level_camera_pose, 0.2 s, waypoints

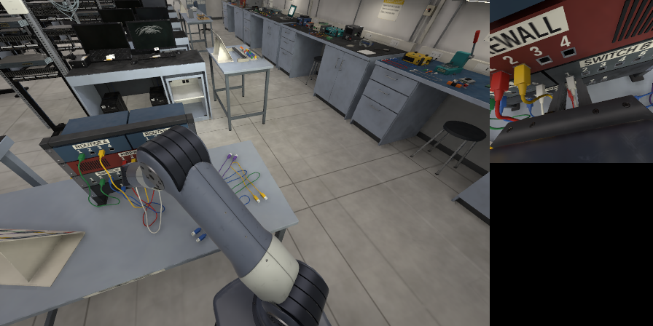R -394 591 543, -24 68 69, 94 0 33, 21. Base. Head -20 45. Camera 753, 0 71 71, 100 0 0
R402648386476568569594500533021 B500500500 E500500

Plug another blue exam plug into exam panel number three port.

R402646383476568569594500533026
